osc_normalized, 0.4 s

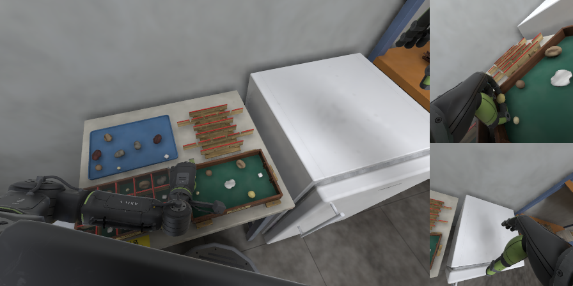R 471 -260 443, 0 0 -100, 100 0 0, 96, tips 15 -12 123, 21 106 124, 4 106 125, -13 107 122, -28 104 102. L 363 149 19, 36 8 -93, -91 -20 -37, 12, tips 18 -26 106, 18 -63 108, 6 -44 72, -10 -40 65, -21 -39 58. Base. Head 12 56. Camera 92 13 658, 54 11 -83, 20 -98 0

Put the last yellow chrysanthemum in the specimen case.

[0.000, 0.000, 0.000, 0.000, 0.000, 0.000, -1.00, 0.000, 0.000, 0.000, 0.000, 0.000, 0.000, 0.000, 0.000, 0.000, 0.000, 0.000, 0.000, 0.000, 0.000, 0.000, 0.001, 0.002, 0.048, 0.000, 0.000, 0.000, 0.66, 0.003, 0.020, 0.003, 0.000, -0.016, 0.001, 0.000, 0.000, 0.000, 0.000, 0.000, 0.000, 0.000, 0.000, 0.000, 0.000, 0.000, 0.000, 0.000, 0.000]
